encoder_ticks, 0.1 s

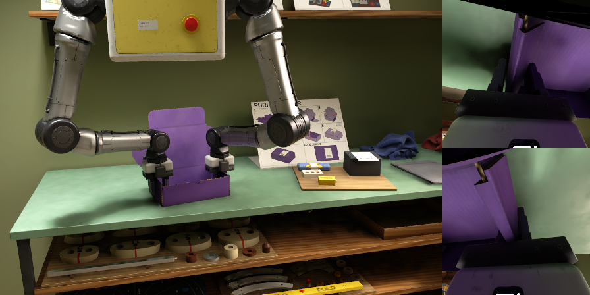R joints -8 19 -39 99 10 -81 18, 261 -141 25, 0 0 -100, 38 -92 0, 9. L joints -12 18 -51 105 2 -82 75, 175 74 36, 0 -1 -100, 38 -93 1, 36. Torso joints 562. Base. Camera -1208 -107 534, 97 -3 -25, -3 -100 -1
1960,2268,1604,3175,2163,1129,2252,9,1907,2258,1471,3240,2070,1111,2903,36,562,0,0,2048

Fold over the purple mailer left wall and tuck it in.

1960,2265,1604,3164,2160,1138,2253,0,1898,2272,1474,3239,2067,1126,2903,0,561,0,0,2048
